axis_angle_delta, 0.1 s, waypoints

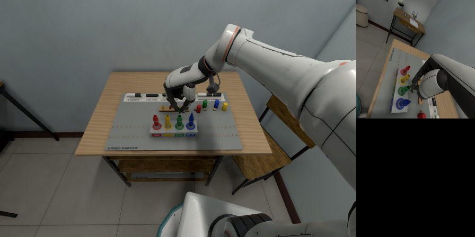R 418 279 992, 0 1 -100, 12 99 1, 0, tips 21 53 176, 23 78 178, 9 62 94, -14 59 83, -31 58 75. Camera 14 177 1435, 61 16 -77, 26 -97 0

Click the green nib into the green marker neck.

position: 0.0 0.0 -0.3; rotation: 0.29 -0.39 -0.87 0.3; thumb: 0.0 0.5 -0.1; index: 0.1 -0.6 -0.2; middle: 0.0 0.0 0.0; ring: 0.0 0.0 0.0; little: 0.1 -0.1 0.1
